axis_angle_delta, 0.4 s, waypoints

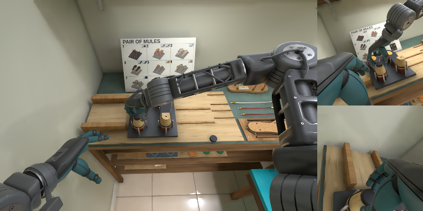R 529 -253 1020, 3 0 -100, 99 14 3, 42, tips 15 18 124, 23 76 125, 7 75 126, -10 40 66. L 437 -51 1107, -14 -39 -91, -70 69 -18, 96, tips 15 12 123, 21 -106 124, 4 -106 125, -13 -107 122. Head -46 50. Camera 213 -56 1522, 44 -46 -77, -72 -69 0

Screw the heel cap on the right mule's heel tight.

right position: 0.1 -0.3 -0.1; rotation: 0.01 0.01 1.00 31.5; thumb: 0.0 -0.1 0.0; index: 0.0 0.0 0.0; middle: 0.0 0.0 0.0; ring: 0.0 0.0 0.0
left position: 0.0 0.0 0.0; rotation: 0.72 -0.16 0.67 0.1
head: 0.1 0.0
